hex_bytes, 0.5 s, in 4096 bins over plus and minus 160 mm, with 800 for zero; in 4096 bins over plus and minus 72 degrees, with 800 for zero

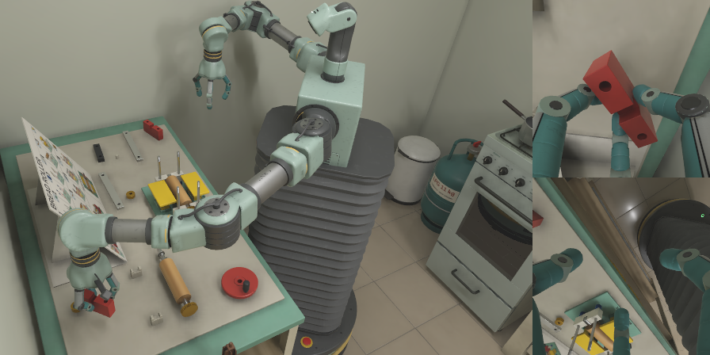R -116 805 1405, -1 100 2, 85 2 -52, 84, tips 0 -50 147, 43 25 147, -43 25 147. L -316 938 651, 0 100 0, -35 0 -94, 25, tips 0 21 147, 17 -11 147, -17 -11 147. Base. Camera 1847, 6 63 77, 100 -9 0

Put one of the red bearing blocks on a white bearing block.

8008008008008008006868008008008008008008008008006AF2D35EF8007EEB52ECB800800800800800800800800800800800800
